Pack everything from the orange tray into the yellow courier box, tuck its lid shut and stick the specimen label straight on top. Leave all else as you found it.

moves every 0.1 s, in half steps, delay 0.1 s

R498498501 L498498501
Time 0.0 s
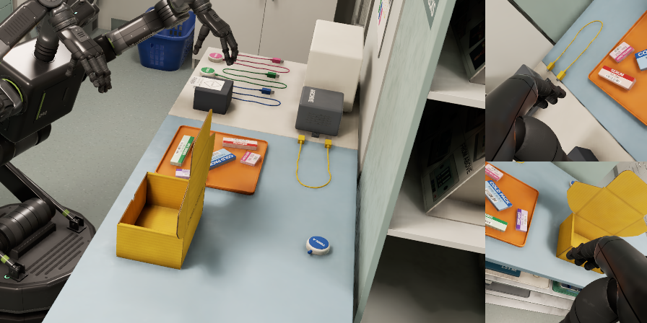C531 R426680636500600500589500454096t515488623i521606624m504606625r487607622l472604602e355678607 L505689718500600500411500546096t515512623i521394624m504394625r487393622l472396602e469684794

R498500501 L498500501
hold
Re495492497 Le499492504
R500500500e489484497 L500500500e496486508
Re484480497 Le494480513
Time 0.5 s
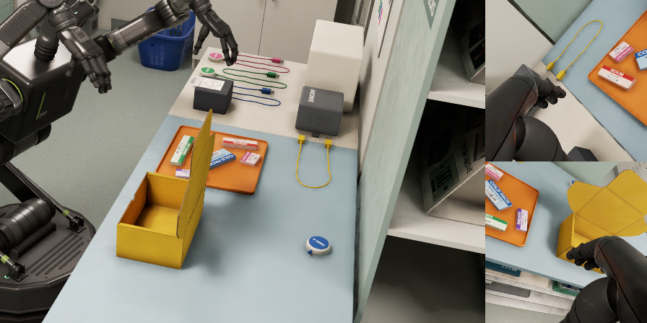C531 R426680636500600500589500454096t515488623i521606624m504606625r487607622l472604602e354678607 L505690718500600500411500546096t515512623i521394624m504394625r487393622l472396602e469684794

Re485480494 L499504503e496480512
Re484476495 Le494476513
Re480472496 Le492472513
Re480470496 Le492470513
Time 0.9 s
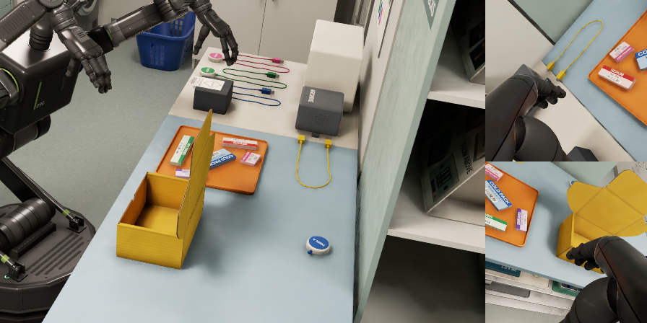C531 R426680636500600500589500454096t515488623i521606624m504606625r487607622l472604602e351673606 L505690718500600500411500546096t515512623i521394624m504394625r487393622l472396602e467679797

Re478468497 Le490468514
Re478466499 Le490466514
Re480468498 L498500501e491468511
Re481466500 Le491466511
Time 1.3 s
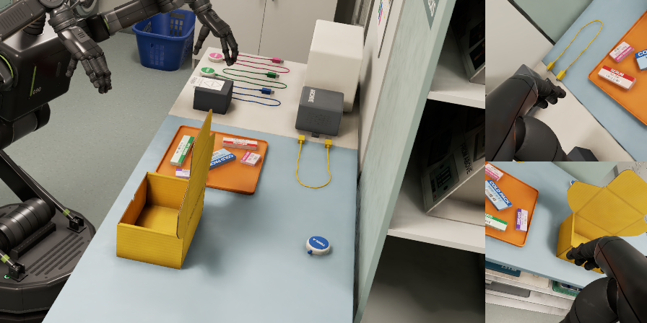C531 R426680636500600500589500454096t515488623i521606624m504606625r487607622l472604602e346667606 L505690718500600500411500546096t515512623i521394624m504394625r487393622l472396602e465672800

R498498501e481466500 L498498501e491466509
Re483466499 Le491466509
Re485470501 Le492470509
R499496503e487472500 L499496503e492472507
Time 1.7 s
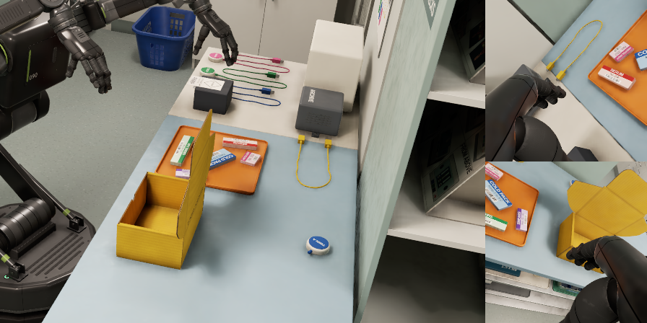C531 R426680636500600500589500454096t515488623i521606624m504606625r487607622l472604602e343660606 L505690718500600500411500546096t515512623i521394624m504394625r487393622l472396602e463666802

Re490476501 Le494476506
Re492478501 Le495480504
Re492482501 Le497484503
R496496501 L498494501
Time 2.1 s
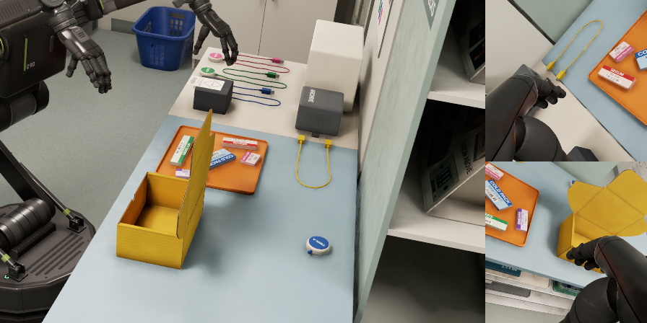C531 R426680636500600500589500454096t515488623i521606624m504606625r487607622l472604602e340655606 L505690718500600500411500546096t515512623i521394624m504394625r487393622l472396602e462661803

R496496501e497494499 Le498492501
hold
hold
L496498501
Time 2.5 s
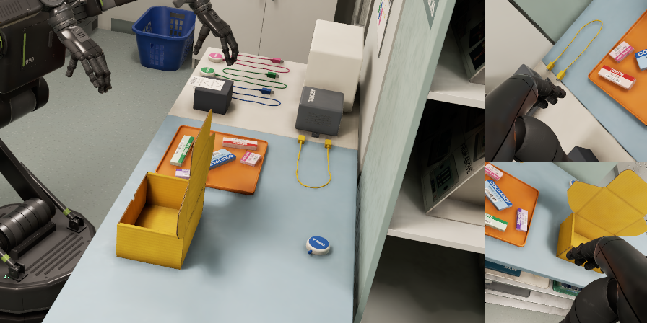C531 R426680636500600500589500454096t515488623i521606624m504606625r487607622l472604602e340653606 L506689718500600500411500546096t515512623i521394624m504394625r487393622l472396602e461659803

hold
hold
hold
Li501500500r500505501
Lm501500500r500528499l501515506
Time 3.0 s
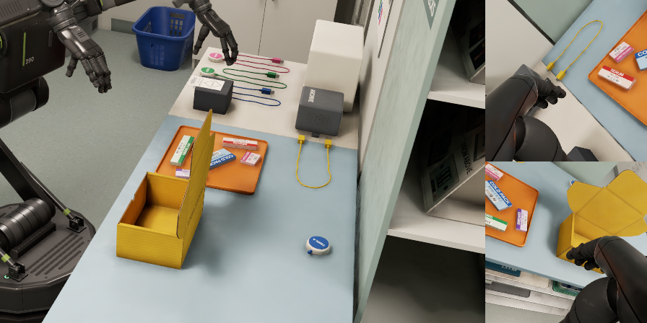C531 R426680636500600500589500454096t515488623i521606624m504606625r487607622l472604602e340654606 L505689718500600500411500546096t515512623i521394624m504394625r487393622l472396602e461659803

Li502500500m502500500r501560478l505546502
Lr502558452l507563477
Lr504534448l506547454
Ll503518458
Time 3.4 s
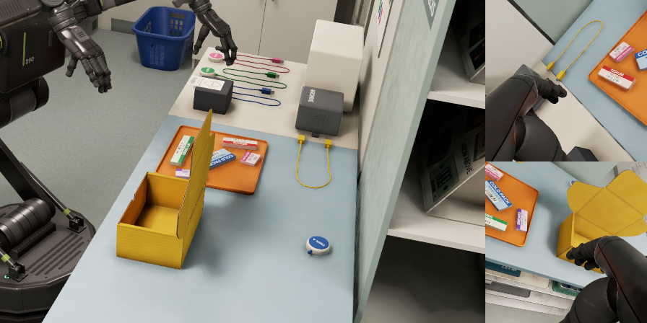C531 R426680636500600500589500454096t515488623i521606624m504606625r487607622l472604602e340654606 L505689718500600500411500546096t515512623i523395624m506394625r490458587l477454593e461659803

Lr500500488l500500480
Ll501500496
Ll501500498
Ri501500500r500495501
Rm501500500r500472499l501485506
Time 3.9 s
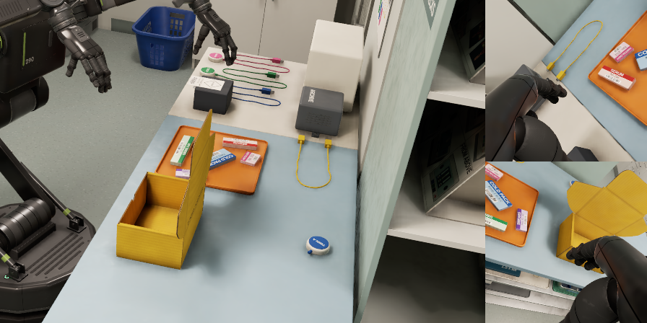C531 R426680636500600500589500454096t515488623i521606624m504606625r487607622l472604602e340654606 L505689718500600500411500546096t515512623i523394624m506394625r490460566l479462561e461659803

Ri502500500m502500500r501440477l505454502 Ll500500499
Rr502442452l507437477
Rr505467448l506453454
Rr502492471l504482458
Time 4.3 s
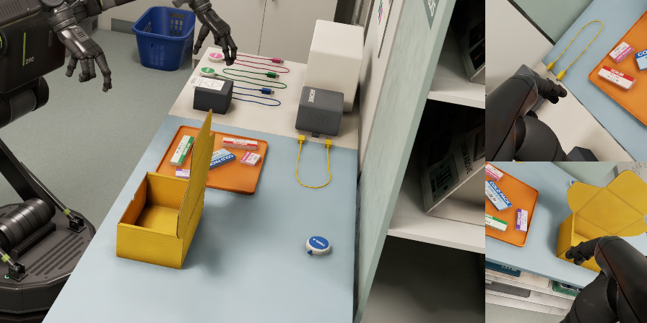C531 R426680636500600500589500454096t515488623i523605624m506606625r490542587l477545593e340654606 L505689718500600500411500546096t515512623i523394624m506394625r490460566l479461560e461659803

hold
Rr500500498l501500496
Rr500501496l501501497 L494492506
Rr500500498l501500498 L487478519
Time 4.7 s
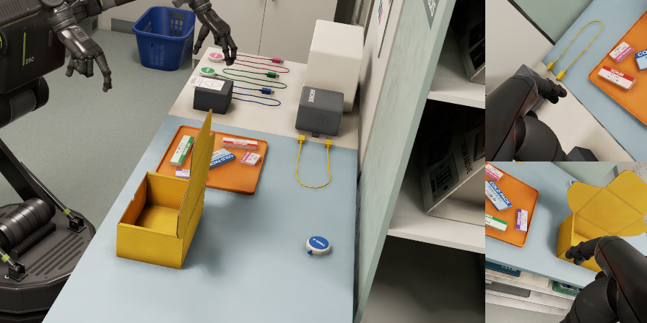C531 R426680636500600500589500454096t515488623i523606624m506606625r490540569l479538562e340654606 L505689718500600500411500546096t515512623i523394624m506394625r490460566l479461560e461659803

Rr500500498 L475460534
L467444547
L464440550
L468448542
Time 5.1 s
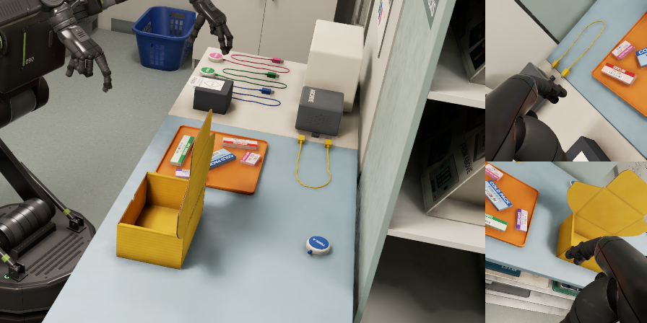C531 R426680636500600500589500454096t515488623i523606624m506606625r490540566l479539560e340654606 L501682724500600500411500546096t515512623i523394624m506394625r490460566l479461560e459657808

L478464528
L490482514
hold
L498498501
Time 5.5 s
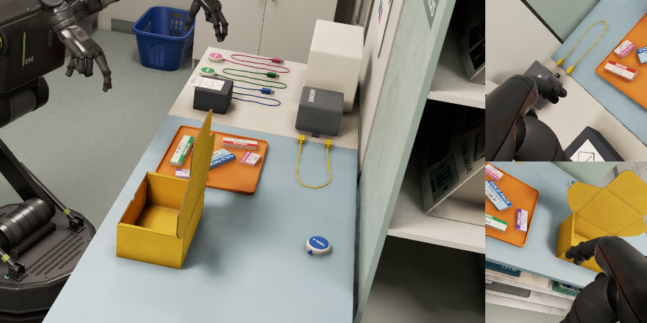C531 R426680636500600500589500454096t515488623i523606624m506606625r490540566l479539560e340654606 L497676729500600500411500546096t515512623i523394624m506394625r490460566l479461560e457656812

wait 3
L496496501
L496496501
L496496501
L496496501
hold
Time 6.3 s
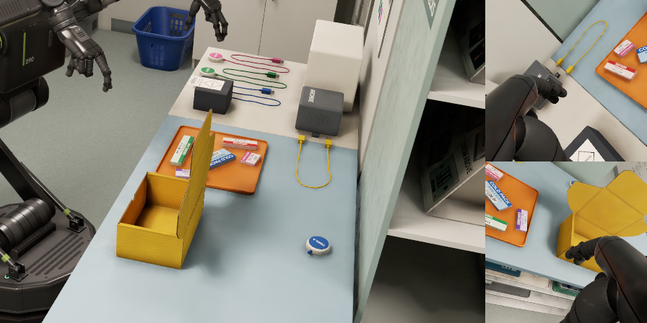C531 R426680636500600500589500454096t515488623i523606624m506606625r490540566l479539560e340654606 L497675729500600500411500546096t515512623i523394624m506394625r490460566l479461560e457656812

hold
L488482515
L478466528
L468446544e478486530
L462438551e476482529
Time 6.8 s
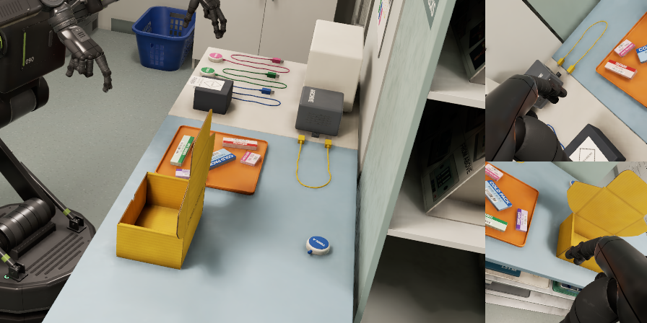C531 R426680636500600500589500454096t515488623i523606624m506606625r490540566l479539560e340654606 L495673731500600500411500546096t515512623i523394624m506394625r490460566l479461560e456655814

L466444545e478484524
L475460532
L487478517
hold
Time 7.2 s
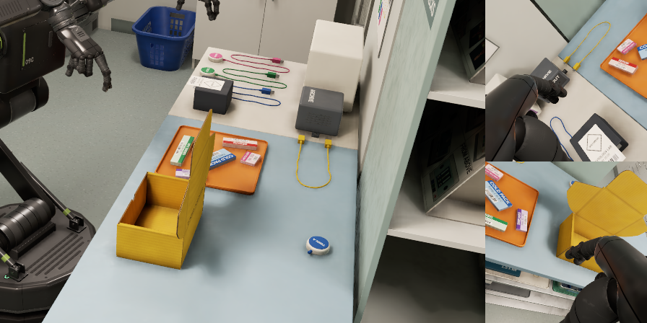C531 R426680636500600500589500454096t515488623i523606624m506606625r490540566l479539560e340654606 L489663740500600500411500546096t515512623i523394624m506394625r490460566l479461560e452652818

hold
hold
hold
hold
B502496500
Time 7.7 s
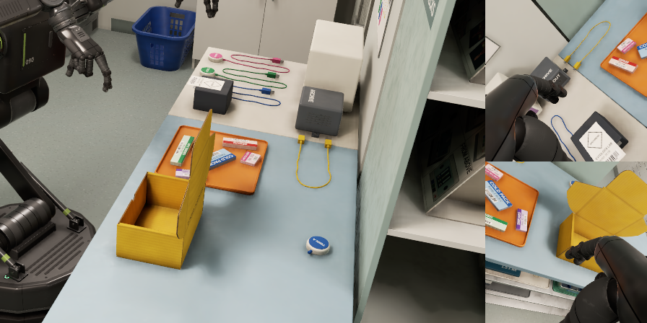C531 R426680636500600500589500454096t515488623i523606624m506606625r490540566l479539560e340654606 L488662740500600500411500546096t515512623i523394624m506394625r490460566l479461560e451652819

B505490500
B509482500
B513475501
B517467501
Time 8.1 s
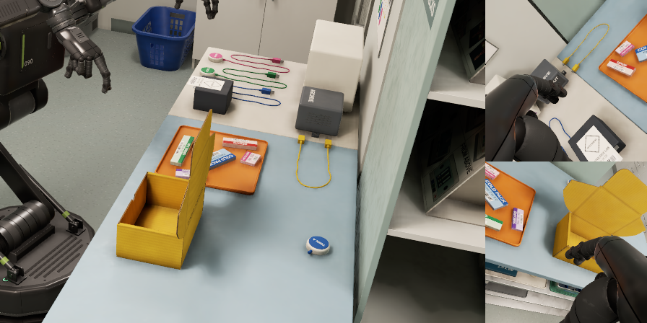C531 R426680632500600500589500454096t515488623i523606624m506606625r490540566l479539560e340654602 L488662736500600500411500546096t515512623i523394624m506394625r490460566l479461560e451652815

B519461501
L499498498 B522454500
B525449501
B527445501
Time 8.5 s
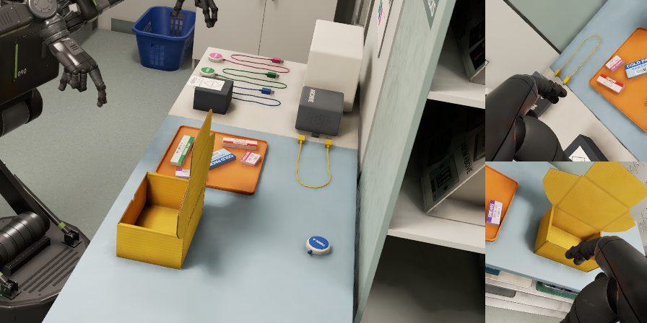C531 R425680612500600500589500454096t515488623i523606624m506606625r490540566l479539560e340654584 L488662716500600500411500546096t515512623i523394624m506394625r490460566l479461560e451652797

B529441501
B531439501
B532436501
B533434501
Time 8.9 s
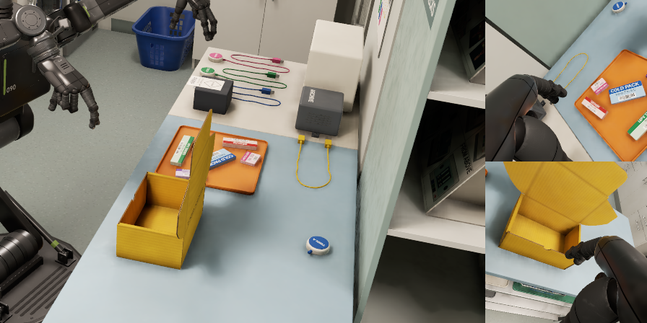C531 R426680584500600500589500455096t515488623i523606624m506606625r490540566l479539560e340654557 L488662689500600500411500545096t515512623i523394624m506394625r490460566l479461560e450652770

B533434501
B533435501
B531437501
B530439501
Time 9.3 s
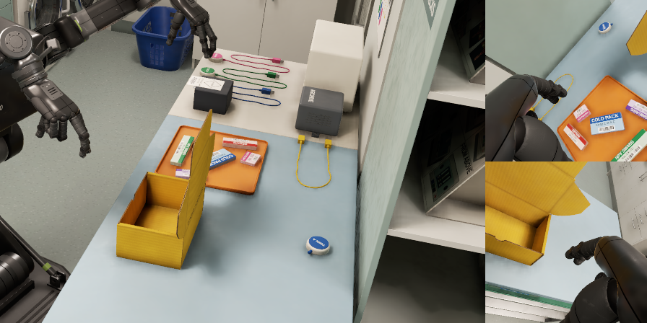C531 R426680553500600500589500455096t515488623i523606624m506606625r490540566l479539560e340654526 L487662657500600500411500545096t515512623i523394624m506394625r490460566l479461560e450652739

B529442501
B528445501
B525450501
B522455501
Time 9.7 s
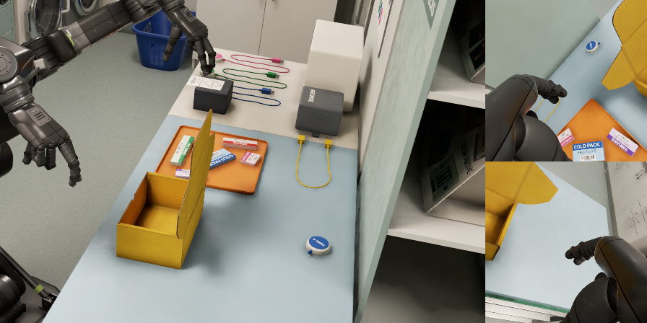C531 R426680526500600500589500455096t515488623i523606624m506606625r490540566l479539560e340654498 L487662631500600500411500545096t515512623i523394624m506394625r490460566l479461560e449652712

B519461501
B516468501
B512476500
B508483500
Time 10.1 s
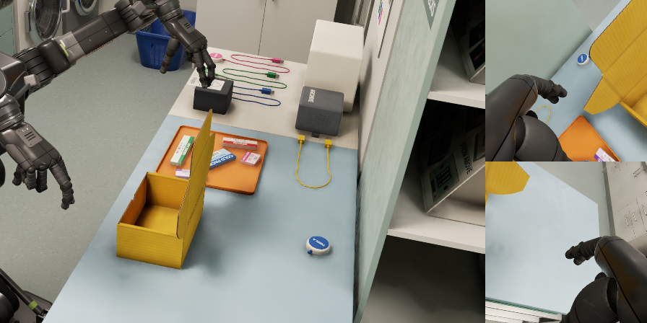C531 R426680509500600500590500455096t515488623i523606624m506606625r490540566l479539560e341654479 L487661614500600500410500544096t515512623i523394624m506394625r490460566l479461560e449652694

B505491500
hold
hold
hold
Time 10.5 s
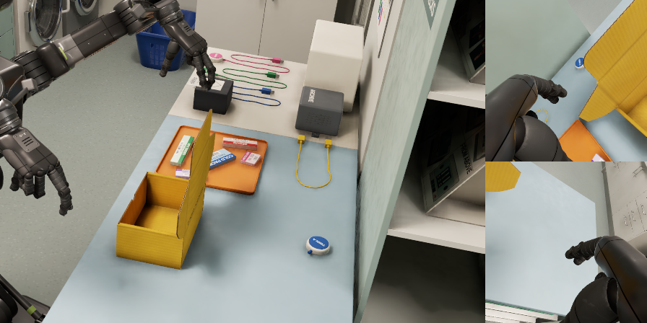C531 R426680505500600500590500455096t515488623i523606624m506606625r490540566l479539560e341654474 L487662610500600500410500544096t515512623i523394624m506394625r490460566l479461560e449652689

hold
hold
E501501
E512515
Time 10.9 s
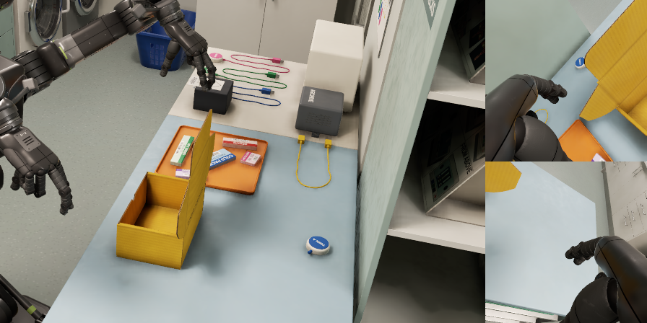C531 R426680506500600500590500455096t515488623i523606624m506606625r490540566l479539560e341654474 L487662611500600500410500544096t515512623i523394624m506394625r490460566l479461560e449652688

E531537
E546556
E546556
hold
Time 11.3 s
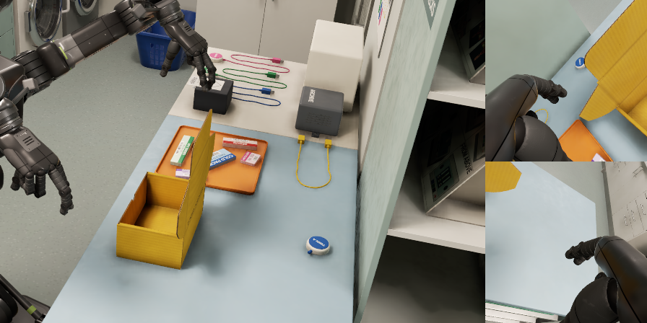C531 R426680506500600500590500455096t515488623i523606624m506606625r490540566l479539560e341654474 L487662611500600500410500544096t515512623i523394624m506394625r490460566l479461560e449652688

hold
hold
hold
hold
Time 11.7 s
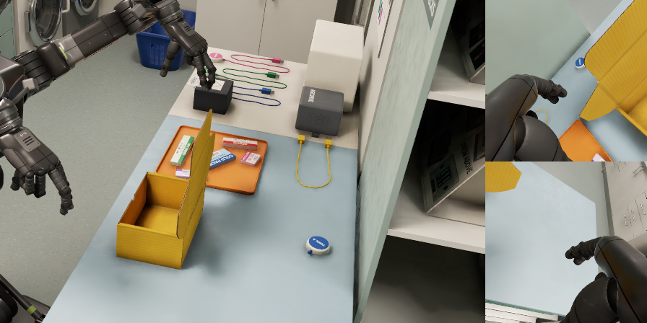C531 R426680506500600500590500455096t515488623i523606624m506606625r490540566l479539560e341654474 L487662611500600500410500544096t515512623i523394624m506394625r490460566l479461560e449652688

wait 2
R502498500512504497500t500504501i500493501m500496500 L498514522500496500500t500496501i501507501m500504500
R508498499527508493500t500510501i500487501m500490500 L501534546500492500500t500490501i501513501m500510500
R516500498547516489500t500511501i501486501m500488500 L504554572500488498500t500489501i500514501m500512500
R522502498563522487500t500513500i501488500m500488500 L503564586500488498500t500487500i500512500m500512500
R526504495573526486500t500512500i500489500m500488500 L504570592500486498500t500488500i500511500m500512500
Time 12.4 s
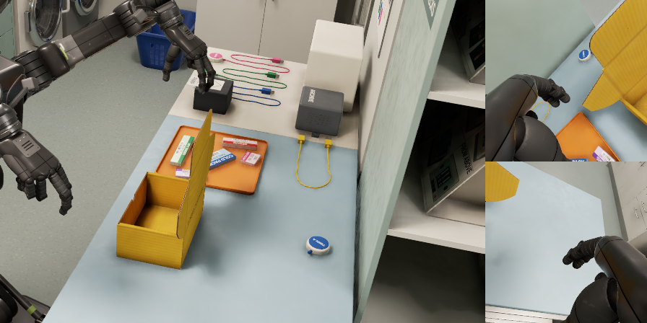C531 R428680506504599517587505451083t515497624i523593626m506597625r490540566l479539560e339657473 L488668618500600500408500540084t515503624i524407626m506403625r490460566l479461560e447657695

R528504495579528488500t500513500i500489500m500488500 L504574592500486500500t500488500i500510500m500512500
R530506495581530489500t500513500i500489500m500488500e475542489 L503576588500486500500t500494500i500504500m500511500
R530506495582530493500t500512500i500488500m500488500e479534492 L505580584500488500500t500495500i500504500m500505500
R528506497580530497500t500510500i500495500m500488500 L504586576500488498500t500496500i500502500m500503500
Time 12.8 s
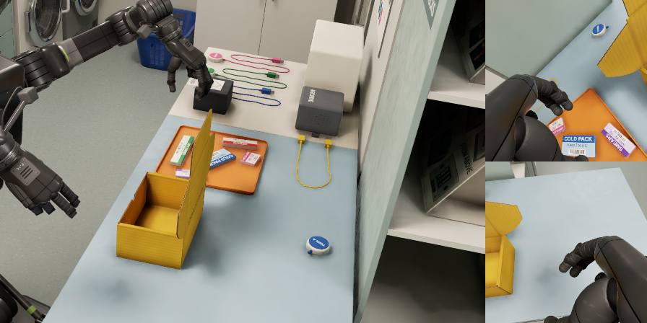C531 R435681507518577561578526444054t515512624i524579626m506582625r490540566l479539560e335666470 L489682636501600500405501532057t515490624i524419626m506418625r490460566l479461560e439671709

R528508497580530499500t500508500i500494500m500495500 L504592572500490500500t500493500i500504500m500503500r500500499l500499499
R528508499581530503500t500502500m500495500 L503596562500492500500t500499500i500501500m500501500r500500499
R528510499583530505500t500503500 L502600556500492500500t499500500r500499500
R528508501581528507500t500503499i500497499m500497499l500501500 L501604550500492498500t500501500i500499500r500500501
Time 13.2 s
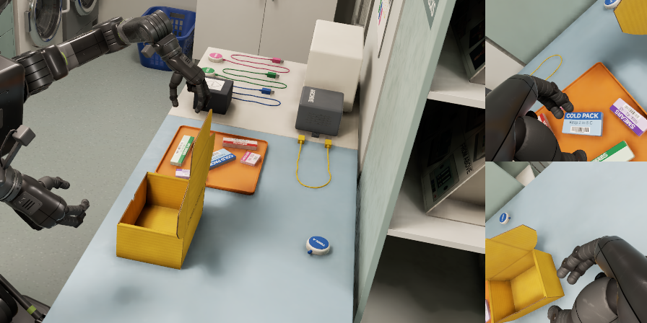C531 R441680508534535587567556451034t515522624i524571626m506572625r490540566l479539560e332673468 L490700650501600499403501525048t515485624i524422626m506421625r490460566l478461559e428682719

R528508501579528510500t501512497i499494498m500494498r500500498l500501498 L503606546
R528508501580526514500t500501500i500499500m500499500r500500499l500501500e498518500 L502606542500496500500e450532521
R528508503580526516500t500505500i500498500m500497500r500500499l500500499e502520498 L502598534500496500500e457526515
R528508503582524517500t499495502i500503501m501503501r500500501l500500501 L500578522e471518509
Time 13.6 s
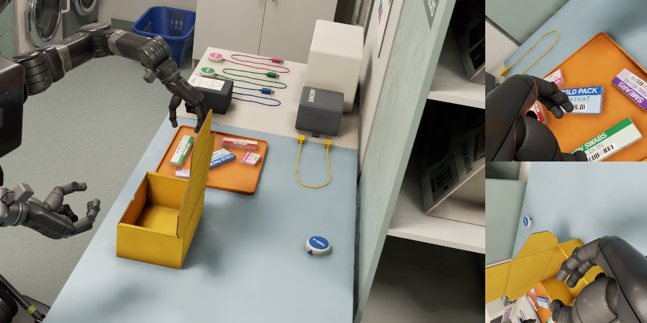C531 R448680508550489586555581478022t516529623i523566624m506567624r490540565l479539559e332679468 L490721660502600500402502521050t515486624i524421626m506421625r490460566l478461559e417689725

R527508505576522518500 L499556510
R516504502552514513500 L498530502
Rt500498500m500501500
hold
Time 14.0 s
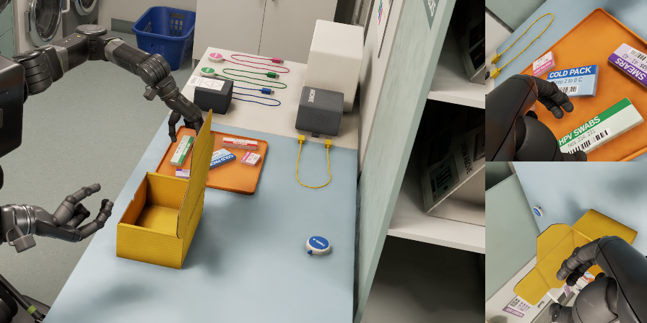C531 R453681508564458564544589513029t515525625i523568625m507569625r490540566l479539559e333683467 L490734663502600499402502520050t515486624i524421626m506421625r490460566l478461559e413692726

R498498500500500500500
hold
L500498500
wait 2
L502498500
R498496498
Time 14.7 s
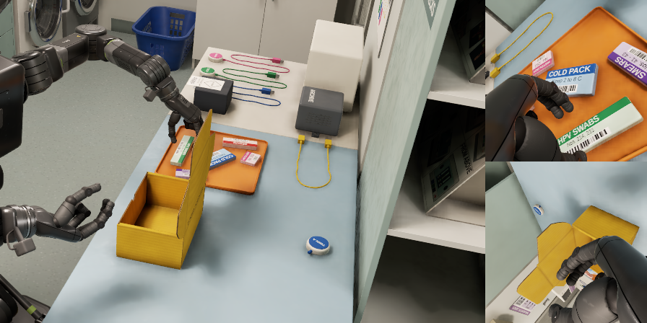C531 R453681508565458563544589514030t515524624i523569625m507570625r490540566l479539559e333683467 L490734663502600499402502520050t515486624i524421626m506421625r490460566l478461559e412692726

L502498498
R500498498
hold
hold
R510500503531508509500 L498512500500498500500
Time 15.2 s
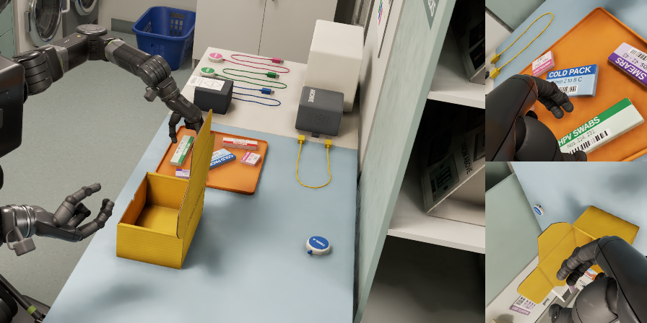C531 R453680508565458563544589514030t515524624i523569625m507570625r490540566l479539559e333683467 L491734663502600499402502520050t515486624i524421626m506421625r490460566l478461559e413692726

R521502506560516518500 L498526500
R527504507579520526500 L498532500
R525502505575518524500 L498528500
R517500504550510517500 L498516500
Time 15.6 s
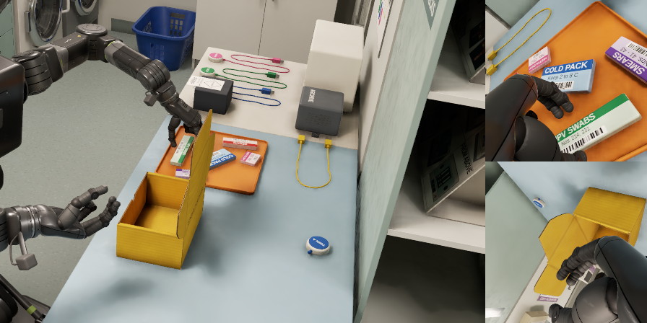C531 R457680508574448542537584539030t515524624i523569625m507570625r490540566l479539559e335685467 L491738663502600499402502519050t515486624i524421626m506421625r490460566l478461559e413691726

L498506500
R500498498504502502500
hold
hold
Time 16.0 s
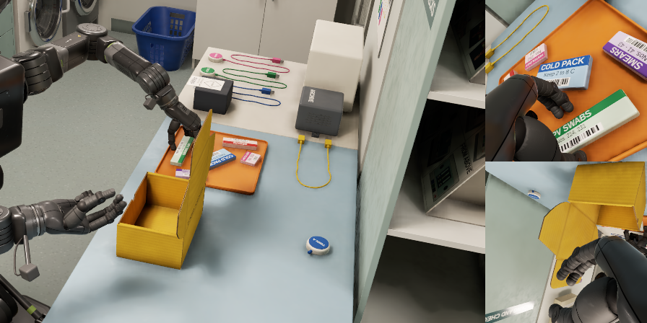C531 R460681508580446526533576555030t515524624i523569625m507570625r490540566l479539559e336687467 L491740663502600499402502519050t515485624i524421626m506421625r490460566l478461559e412691727

hold
R510498503529506509500 Lt500495500i500505500m500505500
R521498506561512522500 L500500500502502500500
R527498507577514528500 Lt500495500i500506500m501505500
